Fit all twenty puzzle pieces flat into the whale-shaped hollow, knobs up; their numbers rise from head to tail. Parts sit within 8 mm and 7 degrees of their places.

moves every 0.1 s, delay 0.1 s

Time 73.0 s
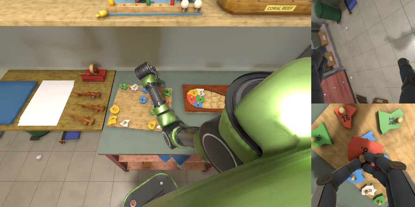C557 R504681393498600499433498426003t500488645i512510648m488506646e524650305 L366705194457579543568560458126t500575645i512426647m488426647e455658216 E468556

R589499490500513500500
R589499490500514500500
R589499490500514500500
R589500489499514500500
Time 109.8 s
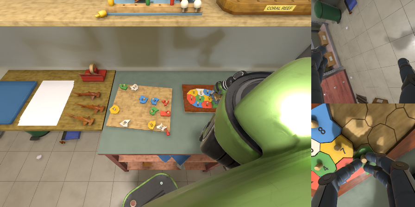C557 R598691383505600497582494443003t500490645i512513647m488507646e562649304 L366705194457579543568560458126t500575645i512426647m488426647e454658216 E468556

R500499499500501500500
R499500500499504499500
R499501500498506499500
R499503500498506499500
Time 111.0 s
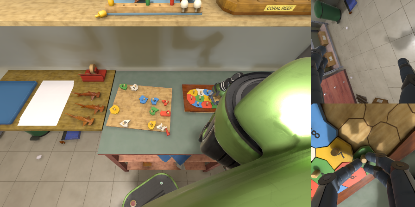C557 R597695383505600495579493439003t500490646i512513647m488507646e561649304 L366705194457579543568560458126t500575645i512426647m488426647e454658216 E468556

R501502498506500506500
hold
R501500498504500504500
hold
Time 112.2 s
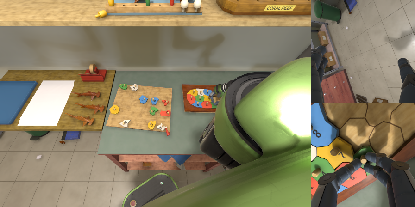C557 R598696383500600500579500439006t500488646i512514647m488508646e562649302 L366705194457579543568560458126t500575645i512426647m488426647e454658216 E468556

R500498499t500492500i500508500m500509501
R500489499t500491500m500511501
R498479500500498500500i500505500
R491472502500492500500i500502500
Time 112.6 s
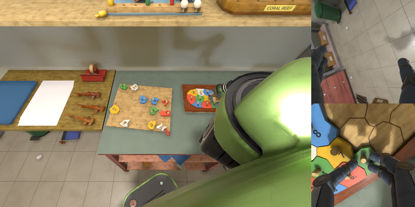C557 R597693383500600501580500440024t500479646i512521647m488519647e562649302 L366705194457579543568560458126t500575645i512426647m488426647e454658216 E468556

R481471505501484500500m500503500
R467475508503473499500
R454479511507464497500
R441482513515457492500
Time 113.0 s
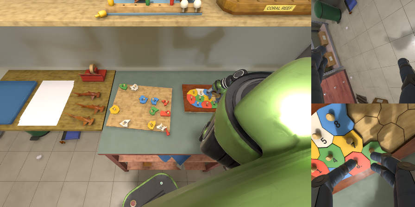C557 R590686385501600503591501459026t500478646i512521647m488521647e560649305 L366705194457579543568560458126t500575645i512426647m488426647e454658216 E468556

R432484515523453488500
R428487515528450484500
R430489514529448481500
R436491513527448477500
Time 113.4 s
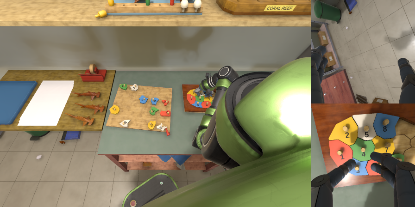C557 R569682391508595531599490508026t500478646i512521647m488521647e551653299 L366705194457579543568560458126t500575645i512426647m488426647e454658216 E468556

R442493512525447474500
R449494510522448471500
R454495509519447468500
R459496508515448466500
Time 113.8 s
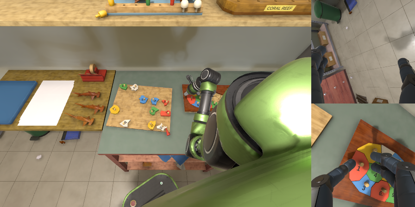C557 R553680395509581558574456551026t500478646i512521647m488521647e544655293 L366705194457579543568560458126t500575645i512426647m488426647e455658216 E468556

R462496508511448465500
R465497508508448464500
R467498508504447463500
R468499508500447463500
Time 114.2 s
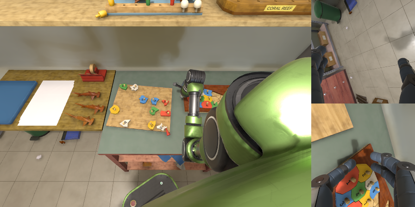C557 R540679399501571570508430571026t500478646i512521647m488521647e540656291 L366705194457579543568560458126t500575645i512426647m488426647e455658216 E468556

R468500508496447462500
R466501509492448463500
R465501510489448464500
R462502511484449466500
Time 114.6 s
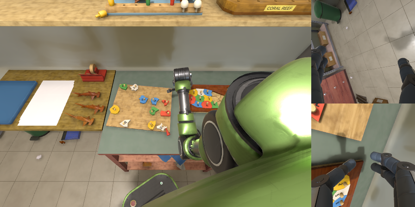C557 R531679401493576564451442565026t500478646i512521647m488521647e536654296 L366705194457579543568560458126t500575645i512426647m488426647e455658216 E468556

R459502512480449467500
R454503514475449470500
R449503516471450473500
R443503519465452479500
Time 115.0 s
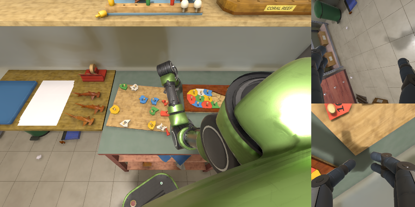C557 R517681405493591540409478535026t500478646i512521647m488521647e528649309 L366705194457579543568560458126t500575645i512426647m488426647e455658216 E468556

R438503520463454483500
R437502519469451486500
R438501517480446490500
R440502515489441494500
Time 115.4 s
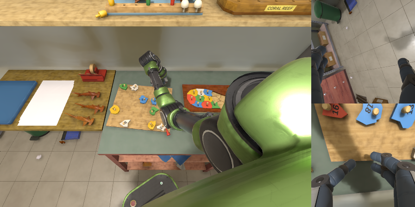C557 R496682411499600502402500480026t500478646i512521647m488521647e515635326 L366705193457579543568560458126t500575645i512426647m488426647e455658215 E468556

R440504515496438497500
R438507516499437499500
R436511517500437501500
R435515517501439501500
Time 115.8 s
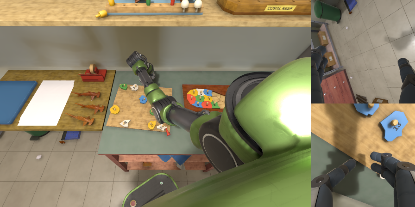C557 R480684416501600499429500429026t500478646i512521647m488521647e508631328 L366705194457579543568560458126t500575645i512426647m488426647e455658216 E468556

R438516517501444501500
R447515514501454502500
R459512511501466502500
R476509506501479502500
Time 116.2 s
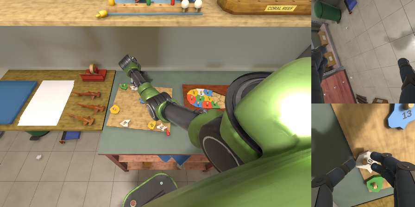C557 R462689420501600499475499403026t500478646i512521647m488521647e502626330 L366705193457579543568560458126t500575645i512426647m488426647e455658216 E468556

R488505503
hold
hold
hold
